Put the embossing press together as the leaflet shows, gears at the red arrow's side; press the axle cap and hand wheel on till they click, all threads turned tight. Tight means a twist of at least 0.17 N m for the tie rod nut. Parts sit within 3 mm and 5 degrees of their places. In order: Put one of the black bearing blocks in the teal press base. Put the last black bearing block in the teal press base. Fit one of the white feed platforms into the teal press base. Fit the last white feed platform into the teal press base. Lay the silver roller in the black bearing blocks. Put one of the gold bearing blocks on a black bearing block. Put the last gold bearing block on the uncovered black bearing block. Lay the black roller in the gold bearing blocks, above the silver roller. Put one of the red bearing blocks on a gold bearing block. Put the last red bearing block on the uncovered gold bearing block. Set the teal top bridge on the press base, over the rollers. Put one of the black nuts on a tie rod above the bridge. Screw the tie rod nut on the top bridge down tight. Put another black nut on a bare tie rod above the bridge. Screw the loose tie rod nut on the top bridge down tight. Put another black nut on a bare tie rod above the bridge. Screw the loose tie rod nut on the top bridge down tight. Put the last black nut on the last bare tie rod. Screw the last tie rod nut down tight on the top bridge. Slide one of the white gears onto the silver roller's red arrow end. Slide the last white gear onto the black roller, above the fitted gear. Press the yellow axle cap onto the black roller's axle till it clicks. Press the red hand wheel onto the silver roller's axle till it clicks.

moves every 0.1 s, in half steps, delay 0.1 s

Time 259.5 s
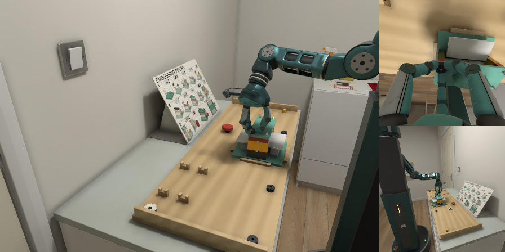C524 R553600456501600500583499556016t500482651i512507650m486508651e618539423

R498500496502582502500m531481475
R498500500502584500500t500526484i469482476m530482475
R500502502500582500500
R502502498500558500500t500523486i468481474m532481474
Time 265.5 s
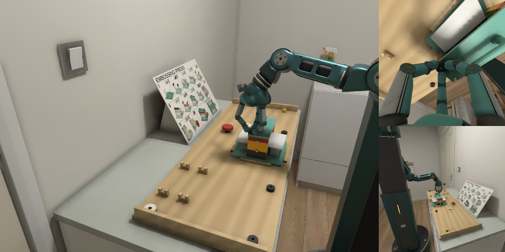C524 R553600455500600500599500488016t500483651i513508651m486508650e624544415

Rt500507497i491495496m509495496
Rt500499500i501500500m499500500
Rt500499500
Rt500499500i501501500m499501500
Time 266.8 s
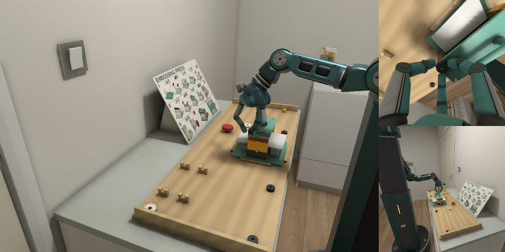C524 R553601455500600500600500492029t500476652i520511651m480511651e624544415

R502502500500466500500i502501501m498501501
R502502500500466500500
R500502500498462498500
R500504500498438498500i502501500
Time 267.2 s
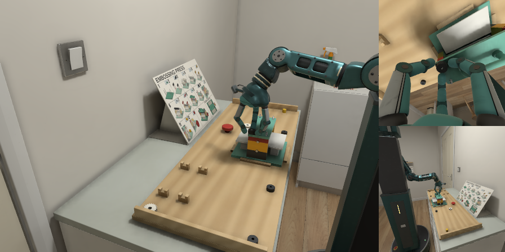C524 R553600455500600501598500518032t500475652i521512652m479512652e622543418

R500502500500418500500
R500502500500442502500i502501500m498501500
R500502502498480500500m498501501
Ri499500500m498501501
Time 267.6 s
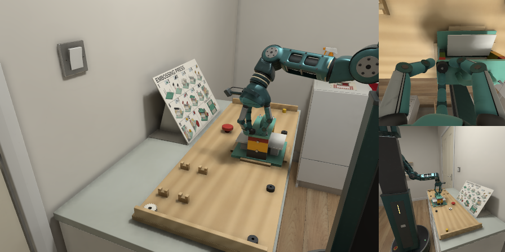C524 R552601455500600500579500561033t500475652i522513652m479512652e617539424

R502502500500500500500
Rm498501501
hold
Rt500502500i498499500m501500501
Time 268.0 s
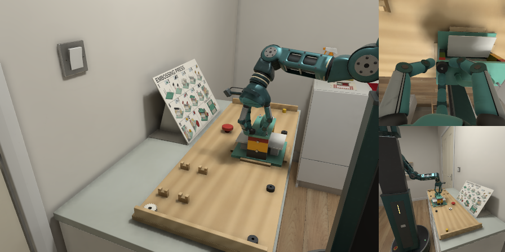C524 R553600455500600500579500562033t500475652i522513652m479512652e617539424

Rt500508500i493496500m506496500
Rt500503499i497498499m503499499
Rt500511495i485492493m515491493
Rt500521489i474485483m526485483
Rt500524487i471483480m528484480
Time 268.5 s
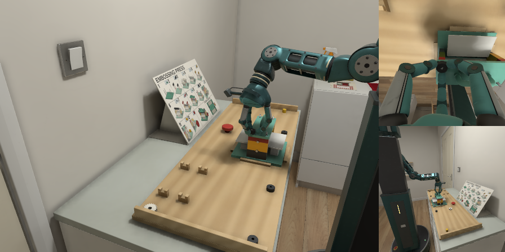C524 R553601455500600500579500562019t500482651i515509651m485509650e617539424

R498498500500506500500t500522488m527485482
R500498500500530500500m527484481
R500498500500554500500t500523487i472484480
R500500500502566500500t500525485i469482476m530483477
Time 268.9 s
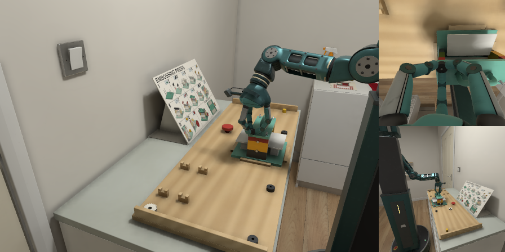C524 R553601455500600500587500549016t500483650i515508650m486508650e620541421

R500500502502570500500
R502500502500572500500
R504500502500566500500t500523486
R502500498500542500500
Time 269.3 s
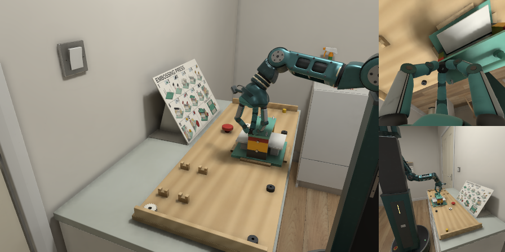C524 R552601456500600500600500500016t500485650i514508651m485509651e623544416

hold
hold
Rm533482475
Rt500518490i476487484m526485483
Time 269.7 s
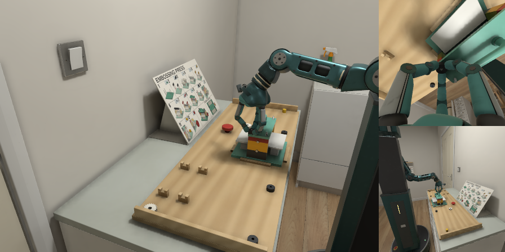C524 R553601456500600500599500489016t500484650i513508650m485509651e624544415

Rt500506497i491495495m510495495
Rt500499500i501500500m500500501
Rt500499500m499501500
R498502498500502500500t500499500i501501500m498501500
